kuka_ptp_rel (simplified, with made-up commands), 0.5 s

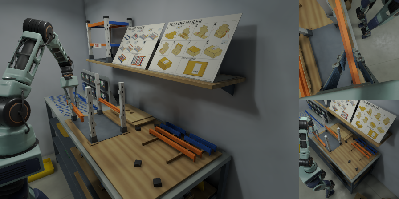R joints -40 33 19 92 -21 76 -21, 340 333 191, -1 -34 -94, -100 4 -1, 23. Torso joints 407. Base. Camera 70 -777 568, 59 75 -30, 79 -62 1

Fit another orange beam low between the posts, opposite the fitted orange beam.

PTP_REL {A1 0.90, A2 2.10, A3 -0.95, A4 -3.39, A5 0.16, A6 1.11, A7 -0.04}
GRIP(12.4)
